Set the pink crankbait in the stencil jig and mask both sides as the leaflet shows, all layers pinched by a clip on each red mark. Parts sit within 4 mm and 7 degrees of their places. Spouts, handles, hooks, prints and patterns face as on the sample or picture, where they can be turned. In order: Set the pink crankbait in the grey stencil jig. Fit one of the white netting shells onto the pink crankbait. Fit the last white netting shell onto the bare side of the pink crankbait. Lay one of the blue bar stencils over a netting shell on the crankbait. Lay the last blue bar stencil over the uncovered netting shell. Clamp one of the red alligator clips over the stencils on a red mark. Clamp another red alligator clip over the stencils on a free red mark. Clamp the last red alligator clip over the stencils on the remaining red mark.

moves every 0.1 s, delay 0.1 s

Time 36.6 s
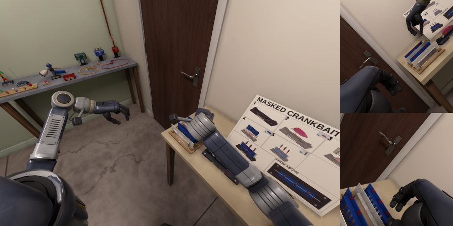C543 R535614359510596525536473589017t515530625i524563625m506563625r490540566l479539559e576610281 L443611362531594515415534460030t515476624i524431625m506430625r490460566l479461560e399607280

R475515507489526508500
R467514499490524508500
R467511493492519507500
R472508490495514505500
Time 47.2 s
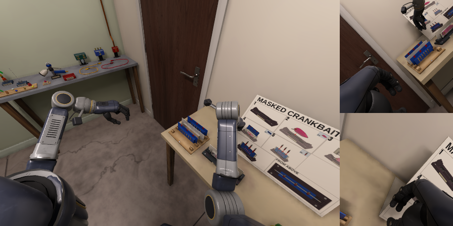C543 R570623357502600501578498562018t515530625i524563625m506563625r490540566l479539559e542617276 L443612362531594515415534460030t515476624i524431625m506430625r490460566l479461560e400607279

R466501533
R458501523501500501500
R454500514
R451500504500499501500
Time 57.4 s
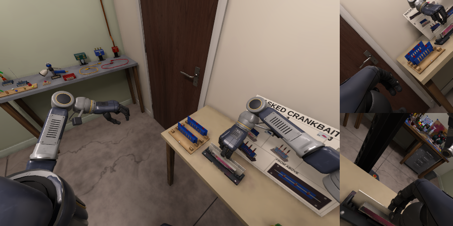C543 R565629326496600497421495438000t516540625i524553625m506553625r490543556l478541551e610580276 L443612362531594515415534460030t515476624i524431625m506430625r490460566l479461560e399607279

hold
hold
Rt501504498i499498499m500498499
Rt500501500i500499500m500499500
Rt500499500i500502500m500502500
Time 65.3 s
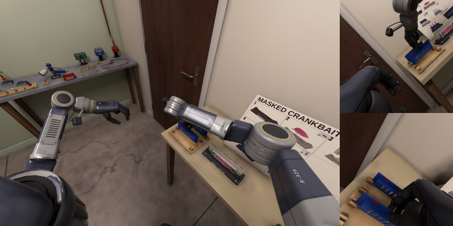C543 R525628366500600500577500563000t515540624i524552625m506553625r491540560l479540555e567573302 L443611362531594514415534460030t515476624i524431625m506430625r490460566l479461560e400607279

R505455498r500501498l500501498e504476502
R517459493
R531468488501500499500
R541478482502500499500r499501499l500501498
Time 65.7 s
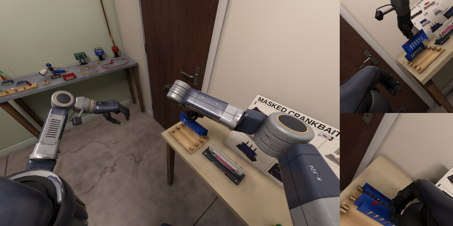C543 R530611365500600500577500563000t515540624i524552625m506553625r491541558l479541552e572564302 L443611362531594514415534460030t515476624i524431625m506430625r490460566l479461560e400607279

R545486475502500498500e544496484
R543492468501500498500e543497481
R539497463501500498500r500502499e541498478
R534502459501500498500e539490475
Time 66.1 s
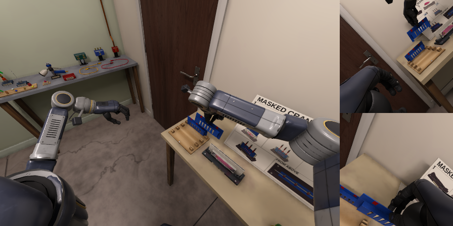C543 R549605353503600503577496563000t515540624i524552625m506553625r490541557l478542551e590562295 L443611362531594514415534460030t515476624i524431625m506430625r490460566l479461560e399606279

R529506455501500498500e535474473
R522511451501500498500e527470475
R516515451501500498500e519477479
R509514460e511484486
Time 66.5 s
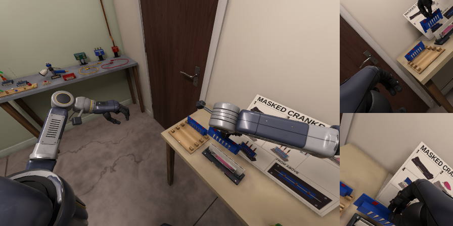C543 R560609334506600506577491563000t515540624i524552625m506553625r490543556l478542551e606554283 L443611362531594514415534460030t515476624i524431625m506430625r490460566l479461560e399607279

R505511471500501499500e505492493
R501506485
hold
R500500499
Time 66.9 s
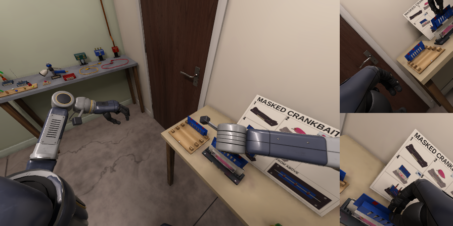C543 R562613324508600506577490563000t515540624i524552625m506553625r490543556l478542551e610550279 L443611362531594514415534460030t515476624i524431625m506430625r490460566l479461560e400607279

hold
hold
R501500499499501500500
R500501500498502500500
R499504501496502499500e492497507
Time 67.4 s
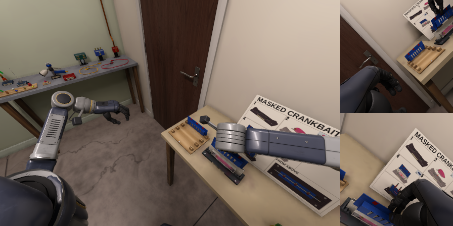C543 R562614324508600505578491562000t515540624i524552625m506553625r490543556l478542551e610550280 L443611362531594515415534460030t515476624i524431625m506430625r490460566l479461560e399607279

R499506502495503497500e487493511
R499510504495502496500e484493513
R499513505495501496500e487498512
R501512503
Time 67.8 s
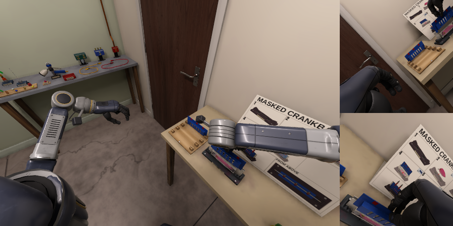C543 R562617325512599497580492560000t515540624i524552625m506553625r490543556l478542551e605548283 L443611362531594515415534460030t515476624i524431625m506430625r490460566l479461560e400607279

R503510500
R504508498
R503508497502500501500
R503509497503500503500
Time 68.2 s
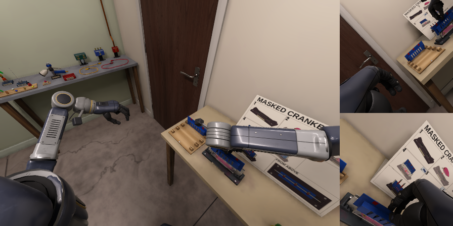C543 R563622326513599496580492560000t515540624i524552625m506553625r490543556l478542551e604550285 L443612362531594515415534460030t515476624i524431625m506430625r490460566l479461560e400607279

R504511498503500504500
R504511498503500504500
R503511498502499503500t501508498m500496498
R502508499
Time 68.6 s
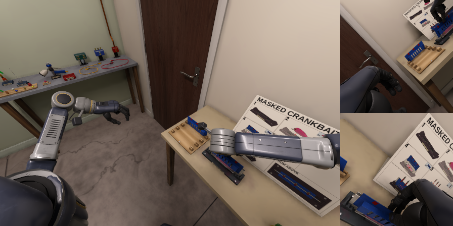C543 R564627326508600500580494560000t515540624i524552625m506553625r490543556l478542551e607553283 L443612362531594515415534460030t515476624i524431625m506430625r490460566l479461560e400607279

R501505499e498500501
R501503499
hold
hold
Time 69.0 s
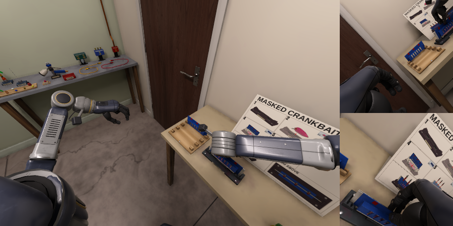C543 R564629326507600500580494560000t515540624i524552625m507553625r490543556l478542551e607553282 L443611362531594514415534460030t515476624i524431625m506430625r490460566l479461560e399607279

hold
hold
Rt500505498i499497499m500498499
Rt500501500i500499500m500499500
Rt500499500i500501500m500501500
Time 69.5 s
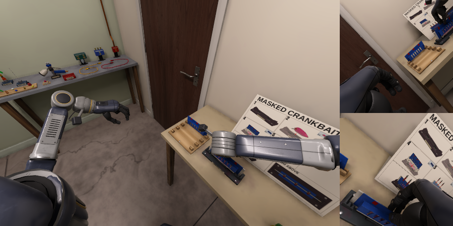C543 R564629326507600500580494560000t515540624i524553625m507553625r490543556l478542551e607553282 L443611362531594515415534460030t515476624i524431625m506430625r490460566l479461560e399607279

Rt500498500i500503500m500503500
Rt500497500i500504500m500504500
Rt500494500i500507500m500506500r500499501l500499501
Rt500492500i500508500m500507500r500499502
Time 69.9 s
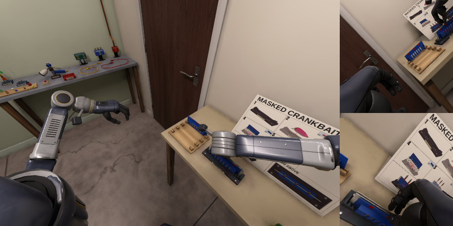C543 R564629326507600500580494560004t515537625i524556626m507557625r490543556l478542551e607553282 L443611362531594515415534460030t515476624i524431625m506430625r490460566l479461560e399607279

Rt500494500r500498506l500499504
Rr500499504
Rl501499506
Rr500498503
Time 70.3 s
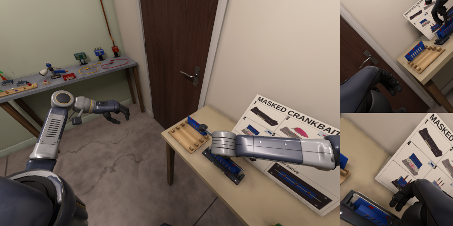C543 R564629326507600500580494560017t515530625i524563625m507563625r490541561l478540555e607553282 L443611362531594515415534460030t515476624i524431625m506430625r490460566l479461560e399607279

Rr500498503l501499504
Ri499500500r500499503
hold
Rr500501501
R500495499r500501501
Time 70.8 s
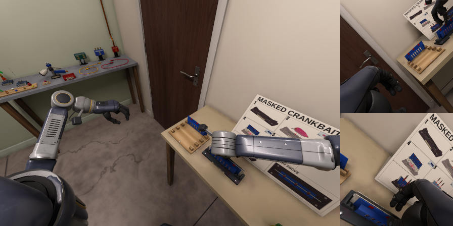C543 R564629326507600500580494560018t515530625i524563625m507563625r490539564l479539559e607553282 L443611362531594515415534460030t515476624i524431625m506430625r490460566l479461560e399607279

R499484501r500501501
R497479508
R491486522500500501500
R485494535500500502500e481501517
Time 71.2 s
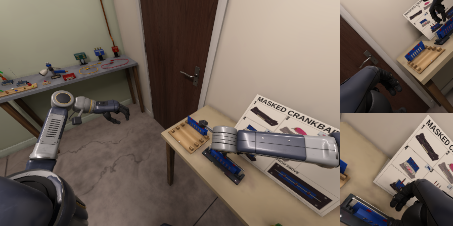C543 R563623328507600501580494560018t515530625i523563625m507563625r490540566l479539559e607551282 L443611362531594515415534460030t515476624i524431625m506430625r490460566l479461560e399607279

R482499542500499502500e477503520
R481501543500499502500e475506520
R481501542500499502500e475507518
R482501542501499502500e472508518
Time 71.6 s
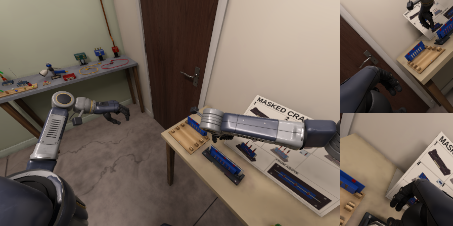C543 R556623345505600500579496561018t515530625i523563625m507563625r490540566l479539559e598553290 L443612362531594514415534460030t515476624i524431625m506430625r490460566l479461560e400607279

R482500542501499502500e470508517
R482500542501499502500e468508516
R482501543501499502500e465510515
R483501540501498501500e464510513
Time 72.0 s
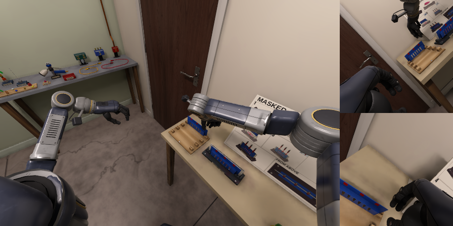C543 R547623364502600499578499562018t515530625i523563625m507563625r490540566l479539559e584556298 L443612362531594515415534460030t515476624i524431625m506430625r490460566l479461560e400607279

R487501531501499501500e468508510
R492500520
R497499509
hold
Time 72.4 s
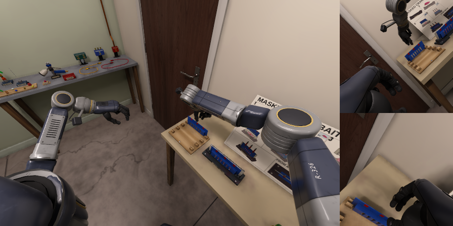C543 R541624378500600499578500563018t515530625i523563625m507563625r490540566l479539559e571559302 L443612362531594514415534460030t515476624i524431625m506430625r490460566l479461560e400607279

hold
hold
R500503498
R500508499
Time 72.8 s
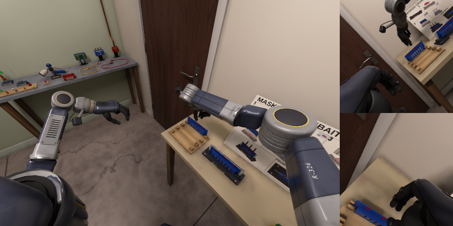C543 R541624379500600500578500563018t515530625i523563625m507563625r490540566l479539559e571559302 L443612362531594515415534460030t515476624i524431625m506430625r490460566l479461560e400607279

R500513499
R501515498
R501514498
R501512498500499500500
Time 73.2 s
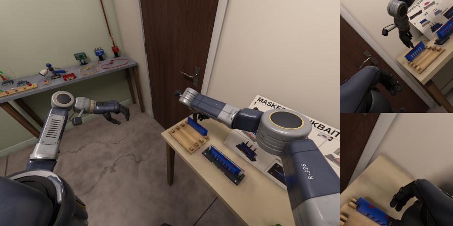C543 R541629379500600500578500563018t515530625i523563625m507563625r490540566l479539559e570562302 L443612362531594514415534460030t515476624i524431625m506430625r490460566l479461560e400607279

R501508499
R501504499
R500502498
hold
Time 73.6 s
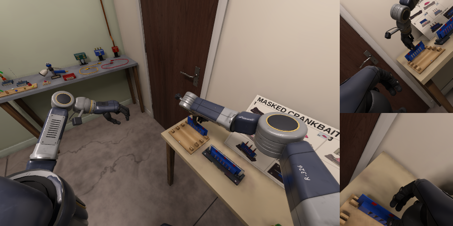C543 R541633379500600500577500564018t515530625i523563625m507563625r490540566l479539559e570565302 L443612362531594515415534460030t515476624i524431625m506430625r490460566l479461560e400607279

hold
R501499499t500505500i500496500m500496500
Rt500506500i500495500m500495500
Rt500506500i500494500m500495500
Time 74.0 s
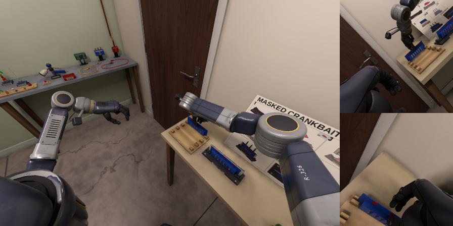C543 R541633379500600500577500564013t515532625i523561626m507561625r490540566l479539559e570565302 L443612362531594515415534460030t515476624i524431625m506430625r490460566l479461560e400607279

Rt500506500i500494500m499495500
Rt500505500i500494500m499495500
Rt500506500i500494500m500495500
Rm500495500
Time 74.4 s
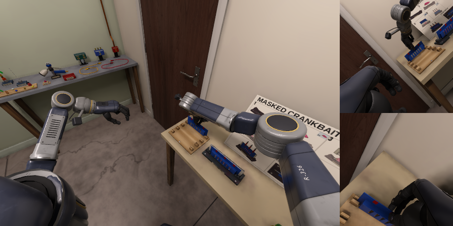C543 R541633379500600500577500564000t515539625i524554626m506555625r490540566l479539559e570565302 L443612362531594515415534460030t515476624i524431625m506430625r490460566l479461560e400607279

Rt500505498i500497499m500499499
Rt501510496i499496498m500498498r500500497l500500498
hold
Rt501510497i498494498m500496498r500500497l501500497
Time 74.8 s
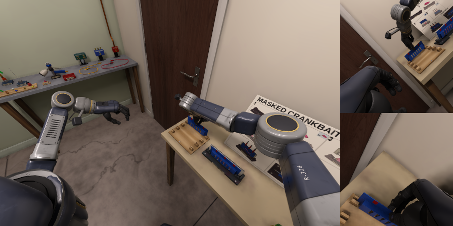C543 R541633379500600500577500564000t515541624i524553626m506554625r490540564l479539558e570565302 L443612362531594515415534460030t515476624i524431625m506430625r490460566l479461560e400607279

Rm499495498r500500497
R501496498l501501497
R501492498r500500497
R501484499
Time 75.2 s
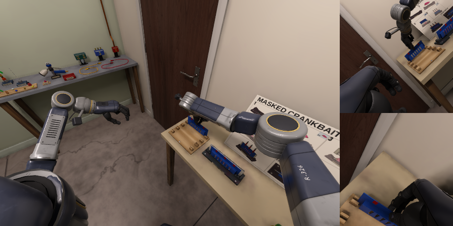C543 R541632379500600500577500564000t515541625i523553626m506553625r491540561l479540555e570564302 L443612362531594514415534460030t515476624i524431625m506430625r490460566l479461560e400607279

R500476499r500501497l500500498e501487501
R501465498e501480500
R502457497500497500500e506476498
R504461492500490500500r499501498l500501498
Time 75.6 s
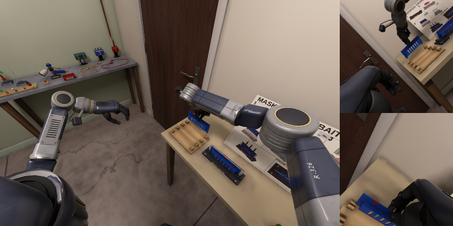C543 R541620379500600500577500564000t515541625i523553626m506553625r491541558l479540553e571558302 L443611362531594514415534460030t515476624i524431625m506430625r490460566l479461560e400607279

R506472488500482500500
R508483485500476500500
R510489483501471500500m500497499r500502499l500501499
R510492481501469500500e543493477
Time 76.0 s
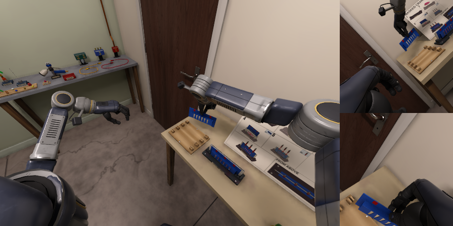C543 R543609374501600501555499584000t515541625i523553626m506553625r490542556l479541551e583551297 L443611362531594514415534460030t515476624i524431625m506430625r490460566l479461560e400607279

R510493480501469500500e540495475
R510494481501469500500e537501474
R509495481500469501500e534507474
R510497481500469501500e531508473
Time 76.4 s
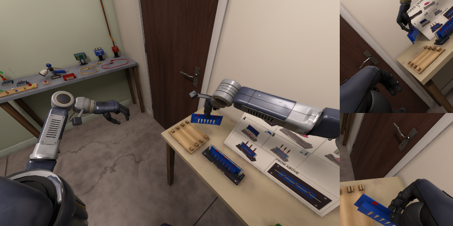C543 R547606366501600502510497599000t515541625i523553626m506554626r490543555l478542551e602549287 L443611362531594515415534460030t515476624i524431625m506430625r490460566l479461560e400607279

R510497482501469500500
R510498481501469500500
R510498481501468501500
R511499482501468501500
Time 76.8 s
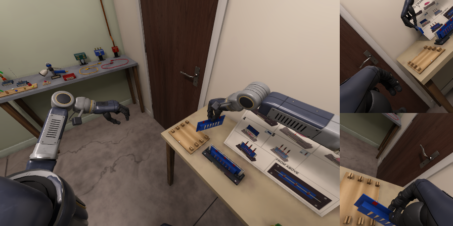C543 R551605358499600503464497593000t515541625i523553626m506554626r490543555l478542551e614554275 L443611362531594514415534460030t515476624i524431625m506430625r490460566l479461560e399607279

R510500482501469500500e510523487 Le500499501
R510501481501469500500m500495498e505520492
R510501481501468500500
R510501482500468501500
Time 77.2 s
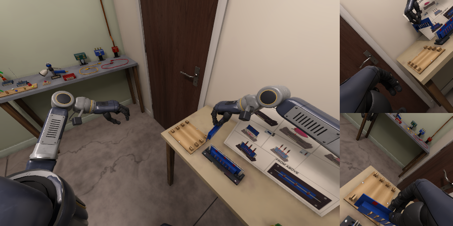C543 R555606351496600503425495566000t515541625i523553626m506553626r490543555l478542551e619563268 L443611362531594514415534460030t515476624i524431625m506430625r490460566l479461560e399607279

R509502482500468501500
R509504481501468501500e495509506
R509504481501468501500
R510504482500469500500
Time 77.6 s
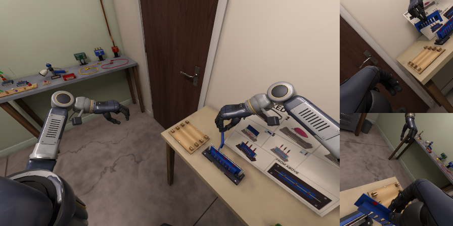C543 R559607343493600502403493524000t515541625i523553626m506553626r490543555l478542551e618571269 L443611362531594515415534460030t515476624i524431625m506430625r490460566l479461560e399607279

R509505482500469500500
R509507482500469500500e490499514
R509507482499469501500e489498515
R510508482499469500500e489496515
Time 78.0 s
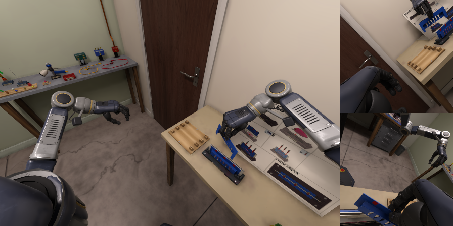C543 R563610335492600498403492478000t515541625i523553626m506553626r490543555l478542551e615572273 L443612362531594515415534460030t515476624i524431625m506430625r490460566l479461560e399607279

R509508483500469500500
R507507486500475501500
R505505489499483501500e494495508
R503503493500491500500
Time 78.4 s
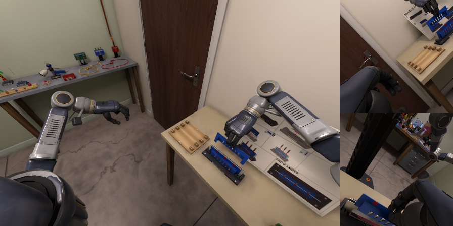C543 R567613329492599494420490441000t515541625i523553626m506553626r490543555l478542551e611572278 L443611362531594515415534460030t515476624i524431625m506430625r490460566l479461560e399607279

R501500497
hold
hold
R500500499
R500502499500501499500e500496500
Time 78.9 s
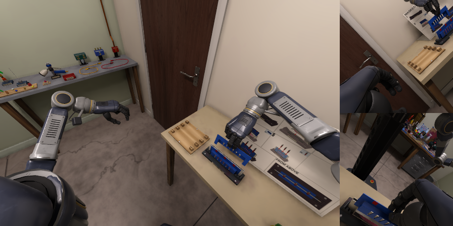C543 R567613328492600494423490437000t515541625i523553626m506553626r490543555l478542551e610570279 L443611362531594515415534460030t515476624i524431625m506430625r490460566l479461560e399607279

R501504497502502500500e505494495
R502506496503502502500e507498492
R502510493504502503500e509505488
R501513492505501504500e509509487
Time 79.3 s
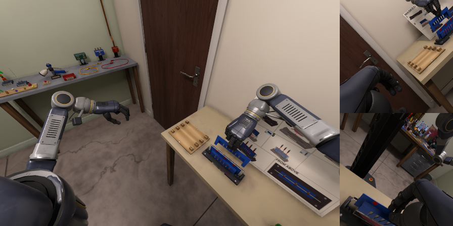C543 R567616327491600497422491438000t515541625i523553626m506553626r490543555l478542551e612569277 L443612362531594514415534460030t515476624i524431625m506430625r490460566l479461560e399607279

R500512494
R499510497
R498509500
R497508501499500499500
